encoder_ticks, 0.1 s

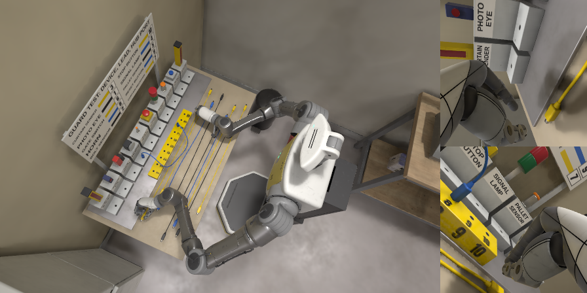R joints 14 33 -52 95 -41 -64 75, 621 -244 70, 47 -34 -82, 87 0 50, 0, tips 17 41 134, 19 53 135, 7 47 74, -11 45 65. L joints 30 49 -63 93 -7 -80 53, 631 423 77, 3 70 -71, -100 -1 -4, 12, tips 15 -30 134, 17 -71 135, 6 -47 80, -11 -43 71. Torso joints 872. Base. Camera 341 439 1580, 4 -34 -94, -91 -40 10
2208,2421,1461,3129,1579,1317,2907,0,17,41,134,19,53,135,7,47,74,-11,45,65,2386,2608,1327,3106,1972,1141,2653,12,15,-30,134,17,-71,135,6,-47,80,-11,-43,71,872,0,0,2048

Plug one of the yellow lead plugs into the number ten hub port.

2207,2419,1461,3114,1572,1327,2917,0,18,47,132,19,53,135,7,47,74,-11,45,65,2386,2608,1327,3106,1972,1141,2653,13,15,-30,134,16,-71,135,6,-47,80,-11,-43,71,872,0,0,2048
